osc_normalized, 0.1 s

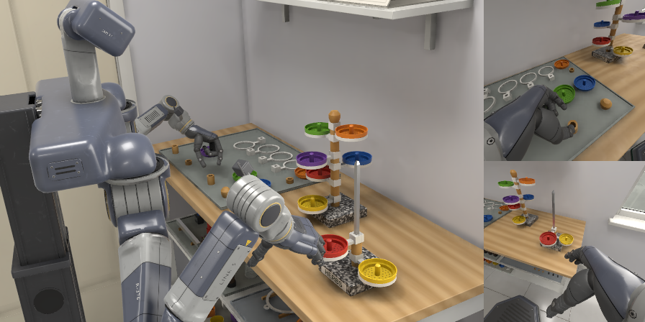R 322 -290 1072, -13 47 -87, 99 12 -8, 96, tips 15 -12 123, 21 106 124, 4 106 125, -13 107 122, -28 104 102. L 398 550 938, -3 -47 -88, -100 7 0, 21, tips 15 -22 124, 16 -72 126, 6 -44 74, -10 -40 66, -21 -39 60. Base. Camera 8 -1142 1631, 26 89 -37, 95 -31 -7

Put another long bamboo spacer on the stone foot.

[0.000, 0.000, 0.000, 0.000, 0.000, 0.000, -1.00, 0.000, 0.000, 0.000, 0.000, 0.000, 0.000, 0.000, 0.000, 0.000, 0.000, 0.000, 0.000, 0.000, 0.000, 0.000, -0.009, 0.023, -0.012, 0.000, 0.000, 0.000, 0.56, 0.000, 0.000, 0.000, 0.000, 0.000, 0.000, 0.000, 0.000, 0.000, 0.000, 0.000, 0.000, 0.000, 0.000, 0.000, 0.000, 0.000, 0.000]
